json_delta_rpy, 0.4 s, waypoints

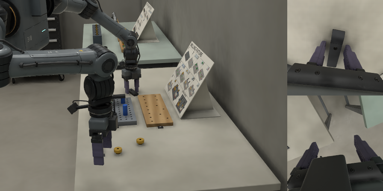R 401 -355 199, 0 0 -100, 0 -100 0, 94. L 308 680 13, 0 0 -100, 83 56 0, 46. Base. Camera 685 -1424 793, -14 92 -35, 99 14 -2

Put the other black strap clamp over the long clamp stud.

{"right": {"position": {"x": -0.1, "y": 0.1, "z": 1.0}}, "left": {"position": {"x": -0.3, "y": 0.0, "z": 0.0}, "rotation": {"roll": 0.1, "pitch": -0.2, "yaw": 0.8}, "grip": 0.00}, "base": {"forward": 0.5, "left": 0.1, "turn_left": 0.0}}
